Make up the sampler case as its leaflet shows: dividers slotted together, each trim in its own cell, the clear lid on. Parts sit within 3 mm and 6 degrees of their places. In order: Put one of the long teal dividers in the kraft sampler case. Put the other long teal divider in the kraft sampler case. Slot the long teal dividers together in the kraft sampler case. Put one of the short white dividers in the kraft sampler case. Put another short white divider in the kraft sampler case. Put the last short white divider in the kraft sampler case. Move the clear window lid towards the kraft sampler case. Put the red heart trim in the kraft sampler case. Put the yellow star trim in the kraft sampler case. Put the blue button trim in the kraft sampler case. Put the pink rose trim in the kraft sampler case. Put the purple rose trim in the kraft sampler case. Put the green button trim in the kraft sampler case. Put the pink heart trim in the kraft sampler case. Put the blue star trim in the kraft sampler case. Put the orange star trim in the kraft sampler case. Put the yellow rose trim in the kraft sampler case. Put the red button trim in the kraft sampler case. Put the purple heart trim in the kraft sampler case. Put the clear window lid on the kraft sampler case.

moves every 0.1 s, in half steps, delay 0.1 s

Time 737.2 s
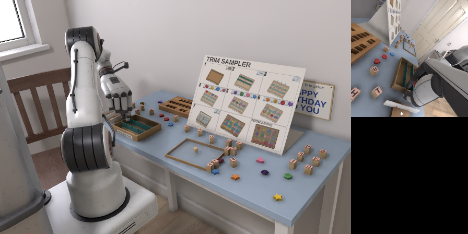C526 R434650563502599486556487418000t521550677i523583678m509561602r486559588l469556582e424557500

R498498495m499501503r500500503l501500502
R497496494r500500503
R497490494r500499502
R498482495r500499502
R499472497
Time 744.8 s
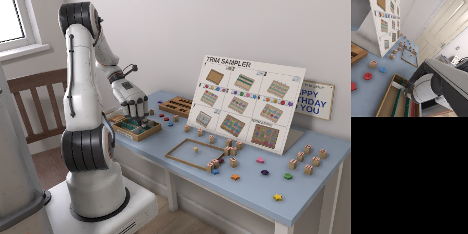C526 R454649541509599491562487423000t522557677i524576678m509564589r485561579l469559572e431537481

R500504500
R501508498500498500500
R500510496
R500510496
R501506498
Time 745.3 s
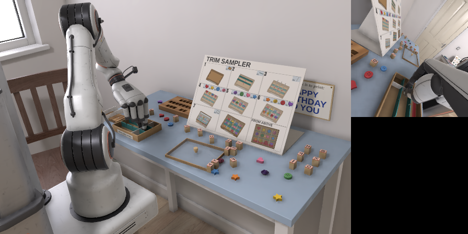C526 R454651541509599491563487424000t522558676i524576678m509564589r485561579l469559572e431538482

R501498498
hold
hold
hold
hold
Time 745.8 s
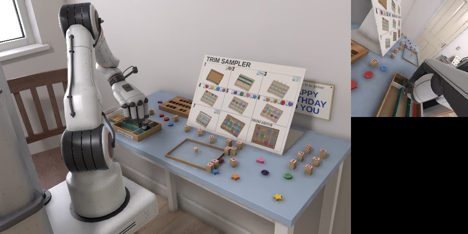C526 R454651541509599490563487424000t522557677i524576678m509564589r485561579l469559572e431538482

hold
Rt502507497i501492497
Rt501503499i500496499
Rt500499500i500501500
hold
Rt500498500i500502500
Rt500498500i500502500
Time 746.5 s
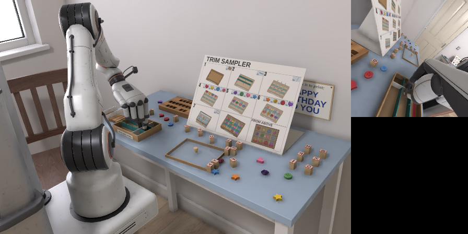C526 R454651541509599490563487424000t522556677i524577678m509564589r485561579l469559572e431538482

Rt500496500i499505500m500500501r500500501l500500501
Rt500495500i499505500m500500503r500499502l500499502
Rm500498510r500497508l501497508
Ri499502500m500499506r500498505l501498505
Rm500499510r501496506l502497505
